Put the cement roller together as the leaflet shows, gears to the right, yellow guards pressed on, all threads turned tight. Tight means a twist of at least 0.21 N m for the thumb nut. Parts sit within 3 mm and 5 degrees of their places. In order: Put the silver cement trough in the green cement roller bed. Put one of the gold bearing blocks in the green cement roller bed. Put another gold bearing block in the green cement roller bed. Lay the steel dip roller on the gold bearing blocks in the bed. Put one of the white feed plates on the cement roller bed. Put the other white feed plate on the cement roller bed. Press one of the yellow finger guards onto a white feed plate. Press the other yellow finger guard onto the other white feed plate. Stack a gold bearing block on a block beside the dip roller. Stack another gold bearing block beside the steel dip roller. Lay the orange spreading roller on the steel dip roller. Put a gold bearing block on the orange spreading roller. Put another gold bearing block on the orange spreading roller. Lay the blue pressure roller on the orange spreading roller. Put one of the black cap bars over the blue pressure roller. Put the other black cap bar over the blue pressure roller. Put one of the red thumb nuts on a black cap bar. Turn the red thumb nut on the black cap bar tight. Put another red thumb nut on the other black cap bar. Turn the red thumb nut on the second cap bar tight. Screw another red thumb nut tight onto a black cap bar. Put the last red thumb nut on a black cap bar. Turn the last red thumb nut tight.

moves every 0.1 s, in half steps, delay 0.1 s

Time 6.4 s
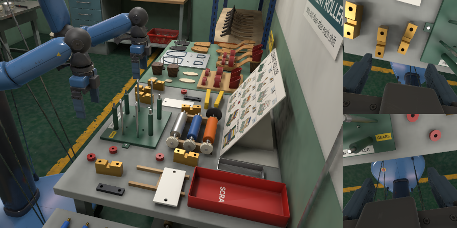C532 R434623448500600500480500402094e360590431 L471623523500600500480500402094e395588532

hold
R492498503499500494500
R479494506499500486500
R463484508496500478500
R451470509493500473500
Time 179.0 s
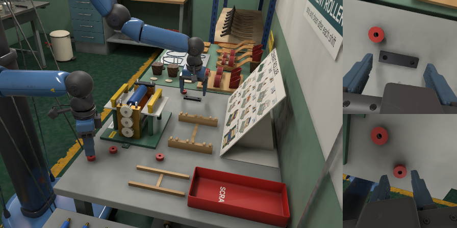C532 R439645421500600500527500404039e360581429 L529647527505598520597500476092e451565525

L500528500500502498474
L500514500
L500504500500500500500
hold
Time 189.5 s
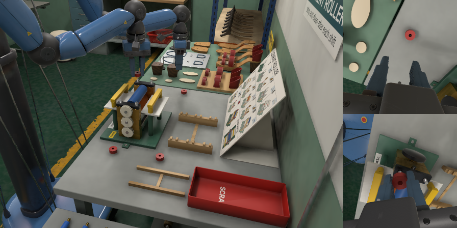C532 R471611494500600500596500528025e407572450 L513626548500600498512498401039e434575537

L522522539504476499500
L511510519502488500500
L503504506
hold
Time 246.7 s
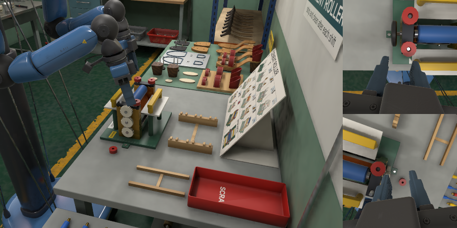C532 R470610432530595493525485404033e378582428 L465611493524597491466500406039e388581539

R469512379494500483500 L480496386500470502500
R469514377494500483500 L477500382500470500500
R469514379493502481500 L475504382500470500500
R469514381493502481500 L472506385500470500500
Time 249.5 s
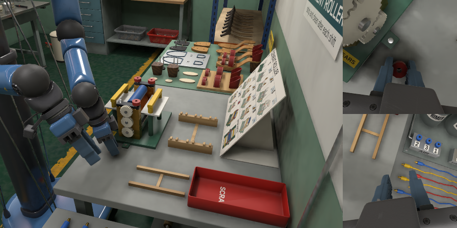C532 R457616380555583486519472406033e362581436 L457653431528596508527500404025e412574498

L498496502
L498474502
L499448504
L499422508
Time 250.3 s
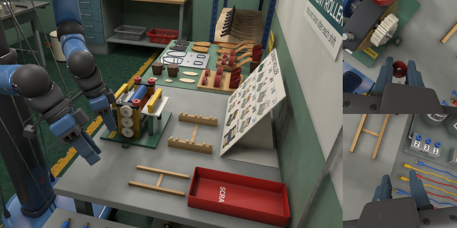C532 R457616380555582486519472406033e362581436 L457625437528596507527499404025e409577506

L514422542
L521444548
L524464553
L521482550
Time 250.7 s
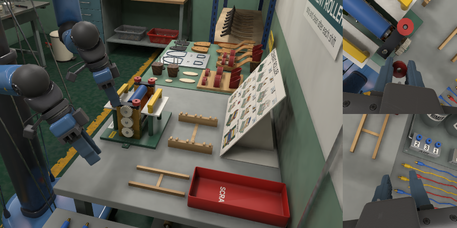C532 R457616380555582486519472406033e362581436 L460613445528596508528500404025e409578509

L516494540
L509498523
hold
hold
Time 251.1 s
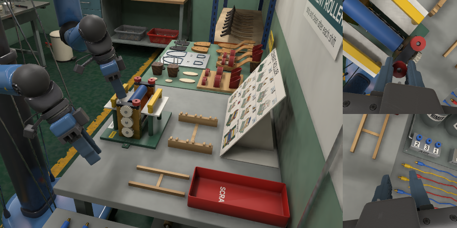C532 R457616380555582486519472406033e362581436 L463611453528596508528500404025e409580514

hold
hold
L500510502
L500518502
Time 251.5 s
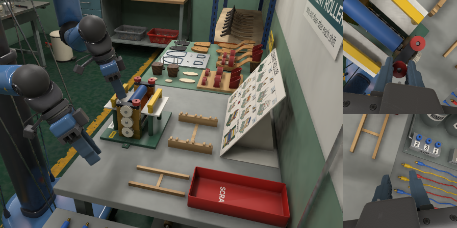C532 R457616380555583486519472406033e362581436 L463612453528596508528500404025e409580514

L498520502
L498518500500504500500
L500510498500516500500
L500504498500530502500
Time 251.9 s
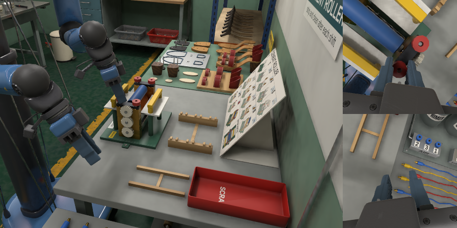C532 R457616380555582486519472406033e362581436 L462615453529596507523500403025e408580516

L500504498500538502500
L500504498500536500500
L500504498500522500500
hold
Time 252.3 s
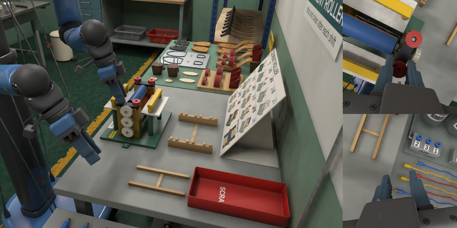C532 R457616380555582486519472406033e362581436 L462615452530596500500500400025e406581519

L500504500
hold
L500500500
hold
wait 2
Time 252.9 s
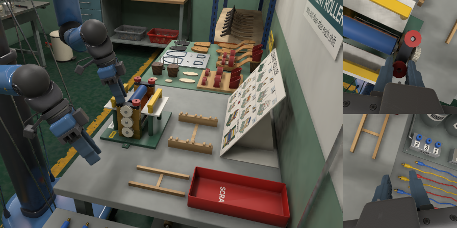C532 R457616380555583486519472406033e362581436 L462615452529596500499500400025e406581519

L500500500500500500510
L500500500500500500506
hold
hold
hold
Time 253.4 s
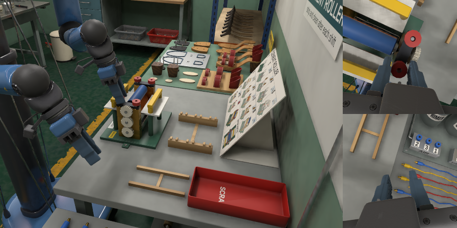C532 R457616380555583486519472406033e362581436 L462615452529596500499500400031e406581519

L498500500501500510500
L496502499501500520500
L496504499499500524500
L496502501502500526500
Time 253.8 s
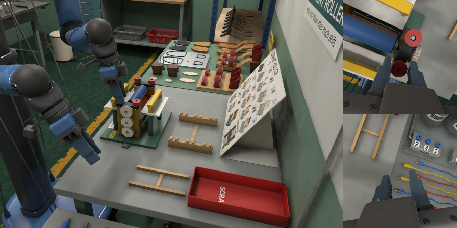C532 R457616380555582486519472406033e362581436 L462616452520598500499500400031e408580517

L496500501502500526500
L494500501499500524500
L480500503500500516500
L464500505
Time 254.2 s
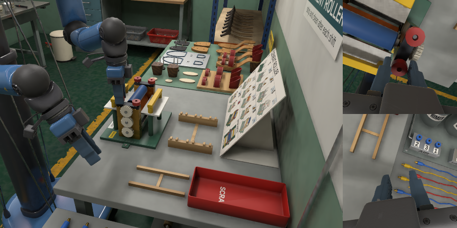C532 R457616380555583486519472406033e362581436 L461616452501600500499500400031e413579514

L475500497500500502500
L502498484
L530498484
L551500489
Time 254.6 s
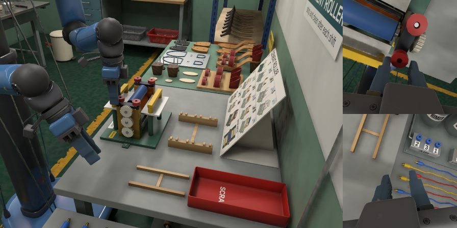C532 R457616380555582486519472406033e362581436 L459616452499600501500501400032e413579512

L550500495
L533498507
L500498516
L468500519
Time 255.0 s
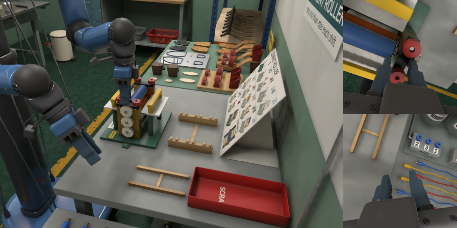C532 R457617379555583486519472406033e362581436 L465616453499600500499500400031e415578512

L453500511
L450500501
L470500490
L499500482
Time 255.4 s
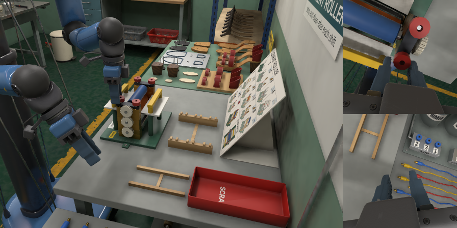C532 R457616380555582486519472406033e362581436 L456616452500600500499500400031e411579514

L530500484
L551500489
L550500497
L531500508
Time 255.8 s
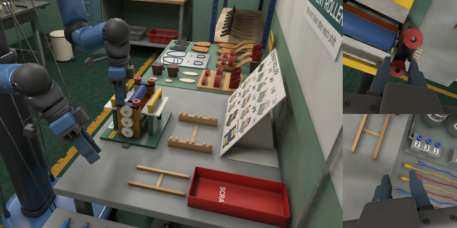C532 R457616381555582486519471406033e362581436 L463616452499600501500501400032e415578511

L500500516
L470498518
L453498509
L448500501
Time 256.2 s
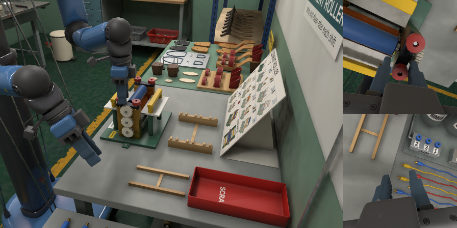C532 R457617379555583486519472406033e362581436 L462616453500600500499500400032e414579513

L468500490
L499500482
L532500483
L551500489
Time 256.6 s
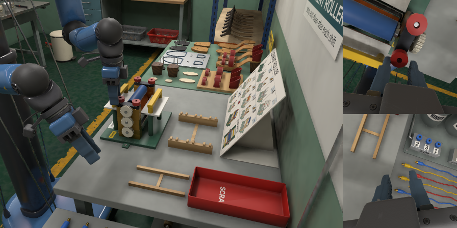C532 R457616380555582486519472406033e362581436 L457616452500600501499501400032e412579513

L550500497
L531500508
L500498516
L468498519
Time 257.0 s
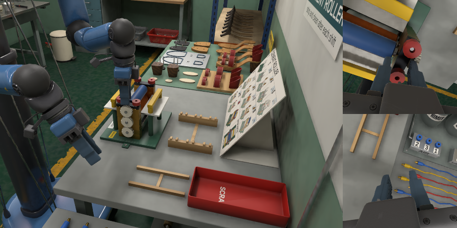C532 R457617379555583486519472406033e362581436 L465616453499600500499500400031e415578512

L453500509
L450500501
L471500492
L501500480
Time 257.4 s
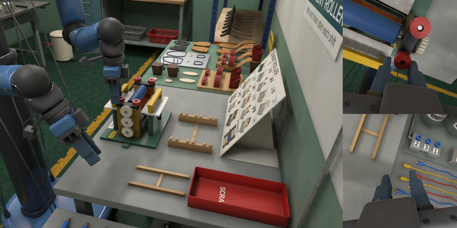C532 R457616380555582486519472406033e362581436 L457616453500600500499500400031e411579515

L530500482
L551500489
L550500497
L531500508
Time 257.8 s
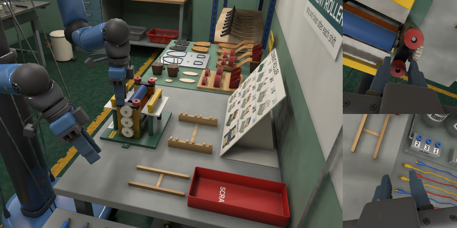C532 R457616380555582486519472406033e362581436 L463616452499600501500501400031e415578512

L498500516
L468498519
L453498509
L450500503
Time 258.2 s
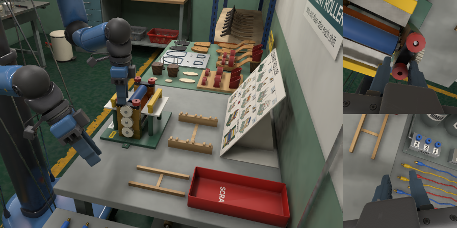C532 R457617379555583486519472406033e362581436 L460616453500600500499500400032e413579514

L471500492
L501500482
L530500482
L549500489
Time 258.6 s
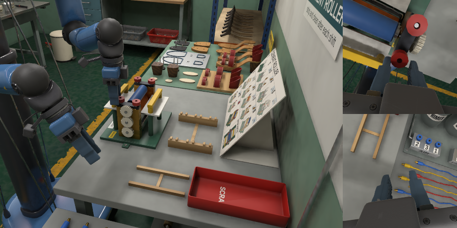C532 R457616380555582486519472406033e362581436 L458616452500600501499501400032e412579513

L550500497
L533498507
L500498516
L468500519
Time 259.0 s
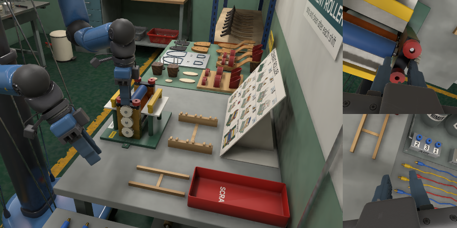C532 R457617379555583486519472406033e362581436 L465616453499600500499500400031e415578512

L451500509
L448500501
L471500492
L501500482
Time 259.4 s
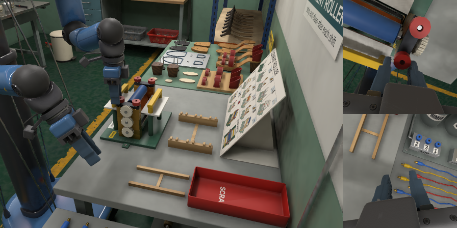C532 R457616380555582486519472406033e362581436 L456616452500600500499500400031e411579515

L530500482
L549500489
L550500497
L533500507
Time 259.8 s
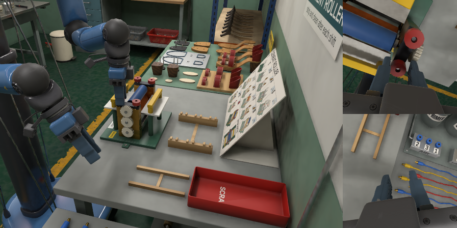C532 R457616381555582486519471406033e362581436 L463617452499600501500501400032e415578512

L500500516
L468498519
L451498509
L448500501
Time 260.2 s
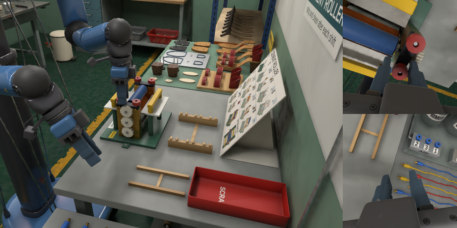C532 R457617379555583486519472406033e362581436 L462617453500600500499500400032e414579513

L471500492
L499500482
L530500482
L551500489
